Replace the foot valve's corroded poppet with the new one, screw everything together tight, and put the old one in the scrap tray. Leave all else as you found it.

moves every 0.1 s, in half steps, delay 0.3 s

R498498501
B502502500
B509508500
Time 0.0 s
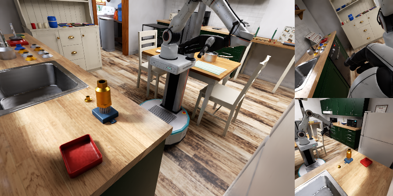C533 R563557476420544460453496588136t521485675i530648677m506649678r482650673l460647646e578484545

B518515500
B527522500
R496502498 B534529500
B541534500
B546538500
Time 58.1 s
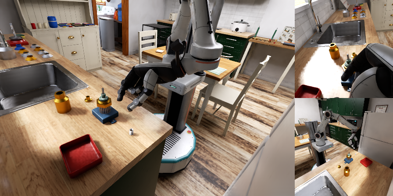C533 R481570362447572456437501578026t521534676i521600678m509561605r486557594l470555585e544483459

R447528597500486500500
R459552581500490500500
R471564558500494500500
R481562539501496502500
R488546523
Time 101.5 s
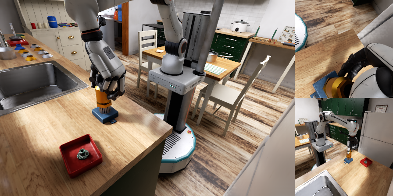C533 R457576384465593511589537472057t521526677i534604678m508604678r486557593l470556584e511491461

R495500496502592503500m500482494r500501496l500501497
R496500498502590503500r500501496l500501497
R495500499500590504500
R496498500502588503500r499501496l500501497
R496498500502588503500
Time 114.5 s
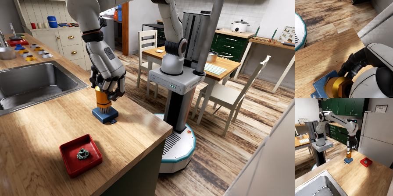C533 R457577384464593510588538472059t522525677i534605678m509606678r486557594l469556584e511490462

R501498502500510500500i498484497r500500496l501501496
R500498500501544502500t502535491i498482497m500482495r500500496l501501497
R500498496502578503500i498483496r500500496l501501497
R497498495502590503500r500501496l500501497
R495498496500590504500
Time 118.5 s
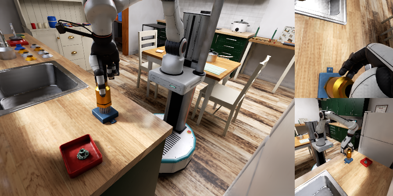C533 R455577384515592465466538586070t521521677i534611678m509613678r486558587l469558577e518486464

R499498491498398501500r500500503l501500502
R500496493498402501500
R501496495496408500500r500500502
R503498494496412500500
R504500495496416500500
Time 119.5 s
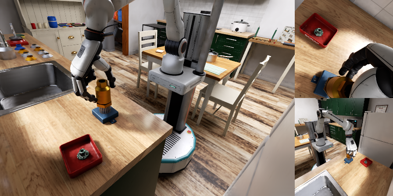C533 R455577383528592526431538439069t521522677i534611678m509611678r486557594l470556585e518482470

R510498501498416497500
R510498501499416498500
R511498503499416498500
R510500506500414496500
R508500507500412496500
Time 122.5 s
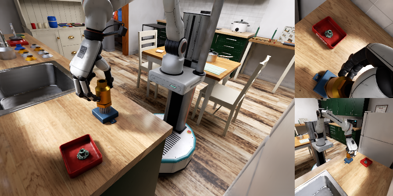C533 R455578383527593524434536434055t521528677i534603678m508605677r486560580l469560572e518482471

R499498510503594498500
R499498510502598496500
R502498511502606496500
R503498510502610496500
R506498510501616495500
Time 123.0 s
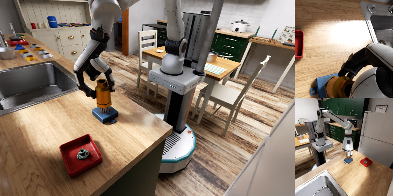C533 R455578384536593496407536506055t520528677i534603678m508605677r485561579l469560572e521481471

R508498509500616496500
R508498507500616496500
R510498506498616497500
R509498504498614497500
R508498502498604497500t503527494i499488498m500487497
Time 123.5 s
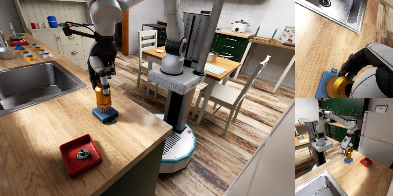C533 R455578384518593468450537579055t520528677i534603678m508605678r485561579l469560572e519485465

R506498503496566498500t501509499i500496500m500495499
R502496503495524499500t500499500i500501500m500501500
Rt500499500m500502500
R499496503497492499500t500499500i499502500m500503500
R496496505497452499500t500499500i500502500m500503500
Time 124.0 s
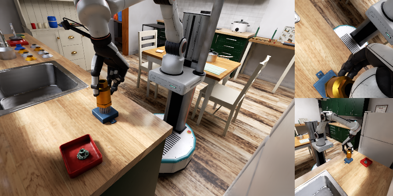C533 R456578384482593468543536583055t520528677i534604678m508605678r485561579l469560572e514490459

R491498505497410499500t500494500i500506500m500505500r500499502l500499502
R490498503499388498500t501495500i500506500l500500504
R490498499500384500500i500503500m500501500r500497508l500498505
R489498497498382501500t501500500r500498505l502497508
R493498495498382501500r501496506
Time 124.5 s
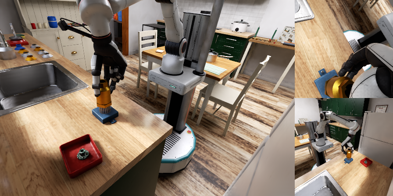C533 R455577385494593463514538591064t520524677i534608678m508610678r485561580l469560573e516488462

R493498492499384503500m501500500r501497505l501499503
R495498491499388503500r500498504l500500503
R498498492498396501500r500500503
R500498493496400500500
R502498492496404500500r500501502l501499501
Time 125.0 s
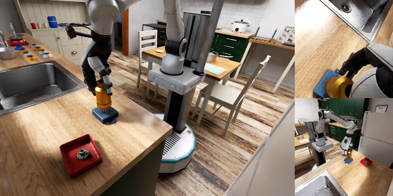C533 R455578384532592479424538553069t521521677i534611678m509611678r486556589l470556582e519483467

R503496494497410502500
R504498495497414502500r499501502
R507498496496416500500
R507498496497418499500
R507498496497418499500
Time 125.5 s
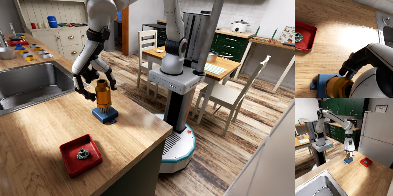C533 R455578383537592510411538477069t521522677i534611678m509611678r486556593l470556584e519482470

R508498498497418499500
R509498499496418498500
R510498501498416497500
R508498502499416498500
R509498504499414498500
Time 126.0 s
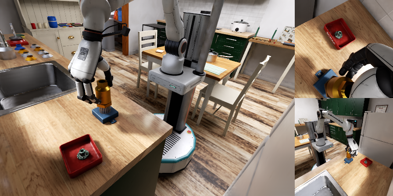C533 R456578383518593533454538420069t521522677i534611678m509611678r486557594l470555585e517483469

R510498506498414497500
R510500506500412496500
R508500507501412497500t500502500i500498500m500498500
R507500508501410497500t500505500i500495500m500495500
R506498510501408497500t500505500
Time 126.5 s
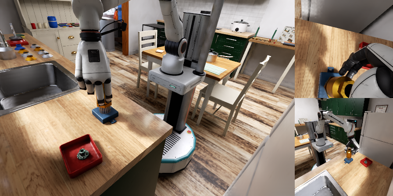C533 R456578383485593535534538414069t521522677i534611678m509611678r486557594l470555585e513486466

R505498509501424497500t500505500i500495500m500495500
R503498505502460499500t500504500i500495500m499500500
Rt500499500i500495500m500501500
Rt500504499i500499499m500497499r500501499
Rt501518497i499493499m500491498r500501497l500501497
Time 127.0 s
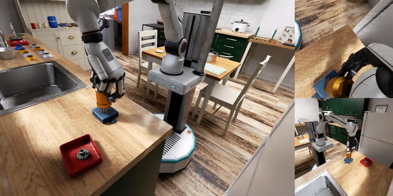C533 R456578384464593512587538467060t521526677i534606678m509607678r486557594l470555585e511490462

R501498502502514499500t502531493i498487497m499485496r500500496l501500496
R499498498500550500500t503536491i498484497m499484495r500500496l501501496
R497498495500580500500t504536491i498483497m500482495r500500496l501501496
R497498495501592502500r500500496l501501496
R495498496499592503500r500501496
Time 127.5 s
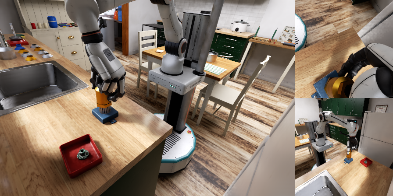C533 R457578384464593512588538470056t521527677i534604678m509605678r486557592l470556583e511490461

R494498497500588504500r500501496l500501497
R495498499500586504500
R495498499502586503500r500501496l500501497
R494498501502584503500
R494498501503584505500r500501497l500501497
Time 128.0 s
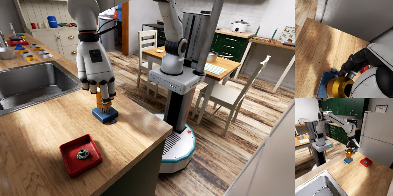C533 R456578383487593534537537415055t521528676i534603678m509605678r486557585l470557577e512487465

R495498503505584504500
R493498504504584502500r499502498l500501499
R494498506504582502500
R494498506505582501500
R495498507504584500500
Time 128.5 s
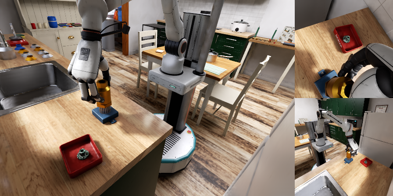C533 R456578383513593534471536412055t521528677i534603678m509605678r486558581l469559573e516483470

R496498509504584500500
R498498508506584499500
R499498510505590497500
R500498512503594498500
R502500511503600498500
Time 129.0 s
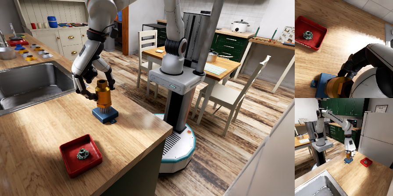C533 R455578383534593511413536466055t521528677i534602678m509605678r486560580l469560572e520481472

R504500511504606495500
R504498511501610495500
R508500509501614495500
R509500508501602495500
R507500505500582496500
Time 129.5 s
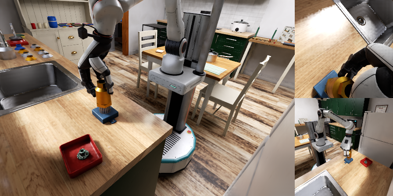C533 R455578384532593483416536540055t520528677i534602678m509605678r486560580l469560572e520482468

R507500505500568496500t507536491m499482495r500502499
R507498505497558495500
R507500505497554495500t510535491
R509500504498552497500t513535491
R508500502496546498500t517536491
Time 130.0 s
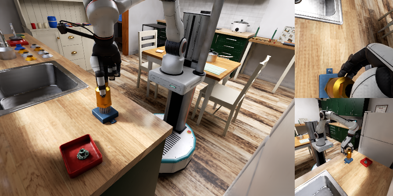C533 R455578384505593464481536591054t517528676i534602678m510605678r486560580l469560572e517487462

R506500503495542496500
R504500502495530496500t521536491i496485496
R499500503495516496500
Rt523536491i496484496
hold
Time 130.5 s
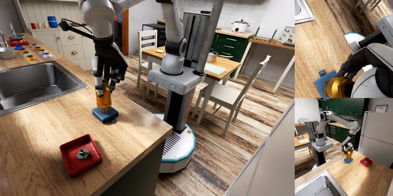C533 R456578385488593466525536590053t511529676i535601678m510604678r486561579l469560572e516489460

Rt517533493i496485497m499486496
R494498506t510515498i498493499m499494498
Rt500499500i500501500m500501500
hold
R496496505495504499500t501499500i500502500m501502500
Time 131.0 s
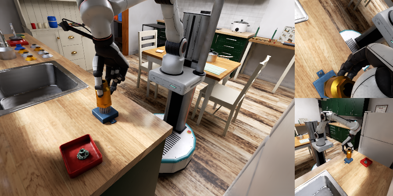C533 R456578384487594467529535589052t511529676i535602678m509603678r486561579l469560572e515490459

Rt502499500i500502500m500503500
Rt502497500i500504500m500504500
R499482503t507491500i499509500m500510500r500497506l501497504
R499462503t510485500i499513500m500514500r500498505l500498504
R501436502t508484501i499516500m500516500r500497509l501497508
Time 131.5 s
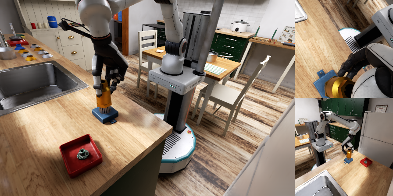C533 R456578385487593466532537587059t510525676i536605678m509607678r486561579l469560572e515489460

R501418502t504488501i499513500m500512500r500499506l501499505
R510408513503490510500i499508500r500500505l501500503
R524406530509476520500t501498500r500500503l501500502
R542418545513464531500r500500503l501499503
R548436555518454540500r500500503l501499503
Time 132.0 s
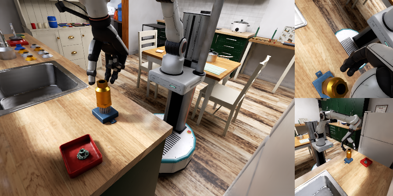C533 R456563385487593465531537587098t520506677i534625678m509626678r486558589l469556580e516488462

R548452555518456540500r500499502l500500502
R540460549517462534500r500499502
R530470540514470529500l500500501
R521478529511478519500
R514488517506488510500
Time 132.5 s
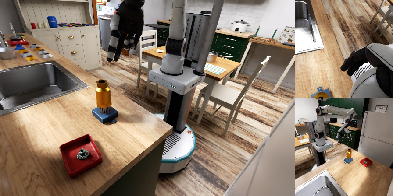C533 R466545398469590468487529595100t521506676i534627678m509627678r486557593l470555584e533475478

hold
R501500502503500501500
hold
hold
hold
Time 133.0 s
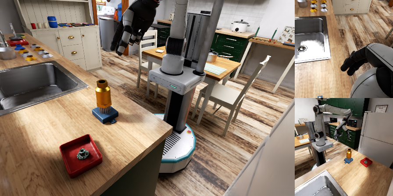C533 R469540403463587469470521593100t521506676i534627678m509627678r486557594l470555585e540471489

hold
hold
R498498504
hold
hold
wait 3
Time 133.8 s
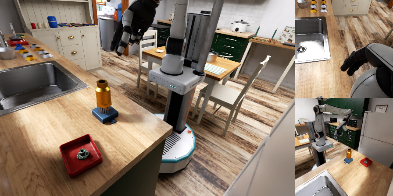C533 R469541403463588470470519594100t521506676i534627678m509627678r486557594l470555585e540472489

hold
hold
hold
hold
hold
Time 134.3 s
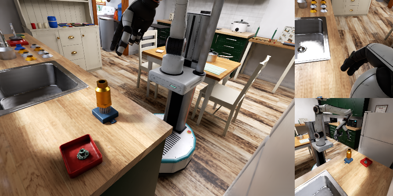C533 R469541403463588470470519593100t521506676i534627678m509627678r486557594l470555585e540472489

hold
hold
hold
hold
hold
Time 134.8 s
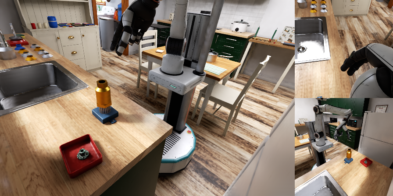C533 R469541403463588470470519593100t521506676i534627678m509627678r486557594l470555585e540472489

done
